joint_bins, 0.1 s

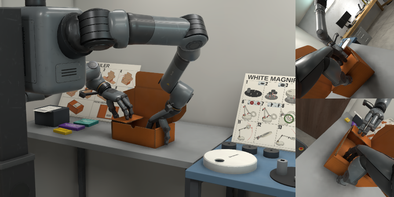R joints 80 51 -107 90 133 -30 -68, 532 -102 19, 2 -2 -100, 0 100 -2, 59, tips 17 10 124, 27 89 124, 6 81 124, -13 40 66. L joints 16 25 -15 101 81 -76 -74, 521 74 85, 18 -37 -91, 13 93 -35, 48, tips 17 -14 124, 27 -80 125, 6 -78 125, -13 -40 66. Torso joints 750. Base. Camera -765 -1060 494, 77 60 -19, 62 -79 1

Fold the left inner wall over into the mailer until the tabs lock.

128 128 128 128 128 128 128 151 128 128 128 128 128 128 128 128 128 128 128 128 133 130 119 130 115 126 139 122 128 128 128 128 128 128 128 128 128 128 128 128 128 128 128 128
